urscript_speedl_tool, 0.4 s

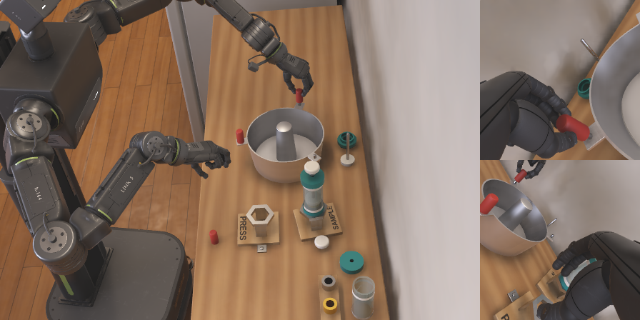R -189 1211 1132, 28 96 1, 87 -26 43, 42, tips 12 12 105, 20 67 106, 5 67 106, -8 33 55, -18 33 50. L 36 1259 1447, 10 100 1, -92 9 39, 12, tips 12 -25 104, 19 -52 105, 5 -48 105, -9 -36 47, -18 -35 42. Camera 2223, -8 72 69, 99 10 0

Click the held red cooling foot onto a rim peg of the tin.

speedl(in_tool([0.000, 0.000, 0.000, 0.00, 0.00, 0.00]), a=5) # right
rq_move(121) # right
set_thumb([0.000, 0.000, 0.000]) # right
set_index([0.000, 0.000, 0.000]) # right
set_middle([0.000, 0.000, 0.000]) # right
set_ring([0.000, 0.000, 0.000]) # right
set_little([0.000, 0.000, 0.000]) # right
speedl(in_tool([0.000, 0.001, 0.018, 0.00, 0.00, 0.00]), a=5) # left
rq_move(253) # left
set_thumb([-0.003, 0.000, 0.000]) # left
set_index([0.000, 0.000, 0.000]) # left
set_middle([0.000, 0.000, 0.000]) # left
set_ring([0.000, 0.000, 0.000]) # left
set_little([0.000, 0.000, 0.000]) # left
